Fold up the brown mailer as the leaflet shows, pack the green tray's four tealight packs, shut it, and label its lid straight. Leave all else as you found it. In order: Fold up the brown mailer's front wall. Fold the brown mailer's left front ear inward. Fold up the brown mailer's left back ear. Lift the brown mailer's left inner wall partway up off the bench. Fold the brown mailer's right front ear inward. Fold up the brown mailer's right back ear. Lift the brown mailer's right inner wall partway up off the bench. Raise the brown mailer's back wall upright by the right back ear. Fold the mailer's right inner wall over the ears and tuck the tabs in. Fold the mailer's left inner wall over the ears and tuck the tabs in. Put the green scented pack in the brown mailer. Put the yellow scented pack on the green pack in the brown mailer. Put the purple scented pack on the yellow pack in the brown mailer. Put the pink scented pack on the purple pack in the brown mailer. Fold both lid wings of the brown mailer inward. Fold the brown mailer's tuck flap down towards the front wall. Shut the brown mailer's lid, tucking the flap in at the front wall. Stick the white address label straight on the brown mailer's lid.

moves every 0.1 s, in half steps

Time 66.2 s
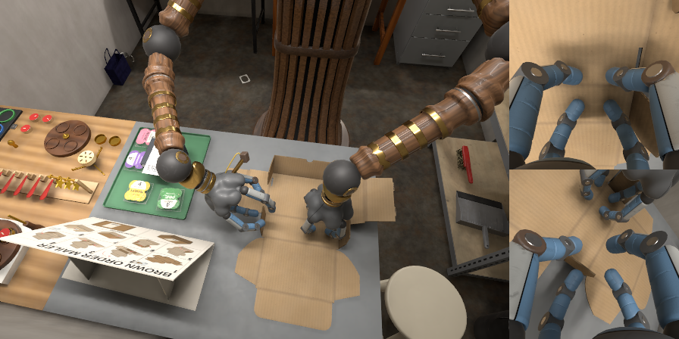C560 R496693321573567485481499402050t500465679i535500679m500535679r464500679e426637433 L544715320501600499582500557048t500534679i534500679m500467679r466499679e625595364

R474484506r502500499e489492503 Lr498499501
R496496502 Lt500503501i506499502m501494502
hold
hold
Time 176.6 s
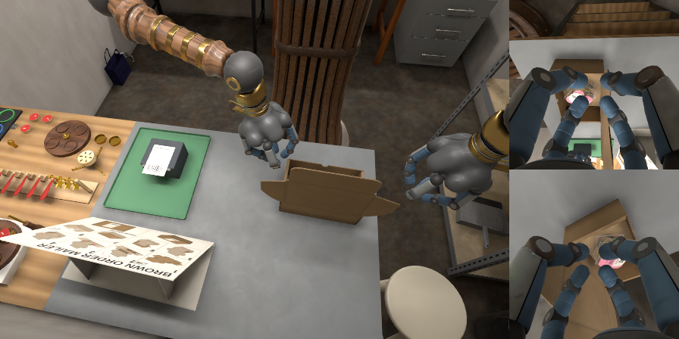C560 R508671353527596490596475512025t500478678i523500677m500522677r477500677e408593426 L593659319483598505554514417030t500525678i525500679m500476678r475500679e681568385

R466468487494464494500 L486500488502500513500
R467470486492464493500t500498501i503500502r497500502e487490515 L487502490502500513500
R468470484492464493500 L487500490502500513500
R468468471491464495500 L487498490504500514500
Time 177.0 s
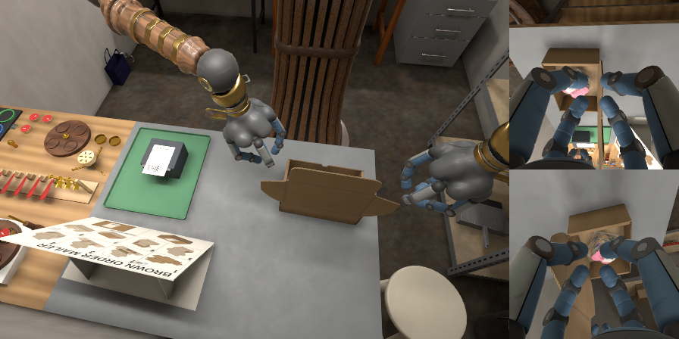C560 R501664350533594493587472539029t500476679i524500679m500525679r476500679e405591430 L590659316474596508552521417030t500525678i525500679m500476678r475500679e681573384

R474472453491468495500 L487500490504500514500
R487480426496478495500e531496458 L486502488502498513500
R500490410498490499500 L488500489503498511500e491520495
R505494438 L494500494502500508500e489510491
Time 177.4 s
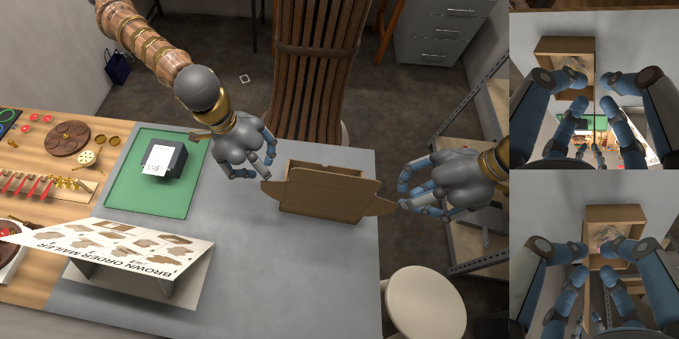C560 R497660335537593496578471555029t500476679i524500679m500525679r476500679e410590422 L587659314465593510550528418030t500525678i525500679m500476678r475500679e681578384

Le495508497
hold
L499494506
hold
